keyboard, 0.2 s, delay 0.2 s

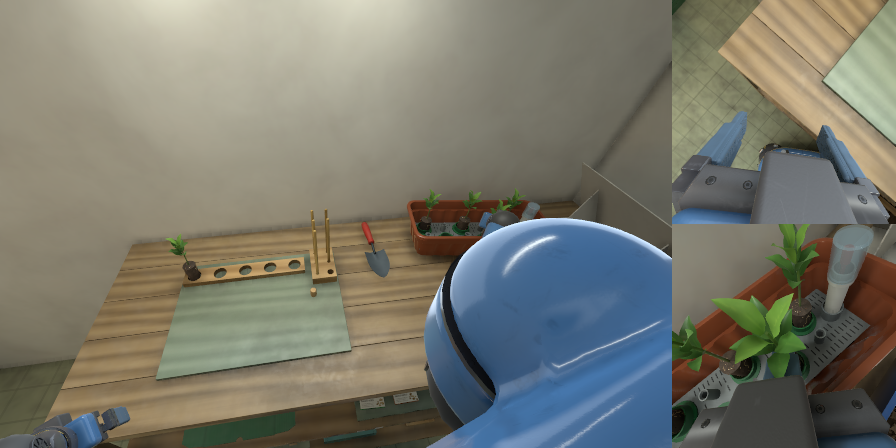R 535 680 721, 37 64 67, 85 5 -52, 3. L -446 644 122, -26 91 33, 78 0 62, 94. Base. Camera 792, 0 68 73, 100 0 0

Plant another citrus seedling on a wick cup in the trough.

R> a1 r1 s1 z22
